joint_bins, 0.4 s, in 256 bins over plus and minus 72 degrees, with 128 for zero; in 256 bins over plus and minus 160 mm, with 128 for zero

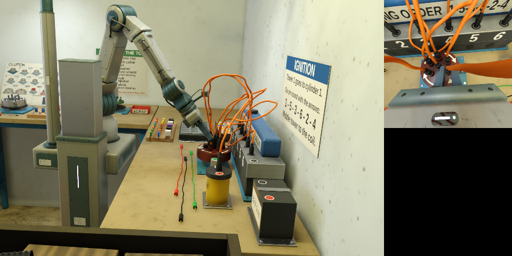R joints 125 16 9 126 79 18 -106, -105 -485 133, 5 -64 -77, -100 -9 1, 14. Torso joints 499. Base. Camera -1422 -523 512, 96 8 -26, 9 -99 4

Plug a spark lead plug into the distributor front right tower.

129 130 129 129 137 127 118 0 128 128 128 128
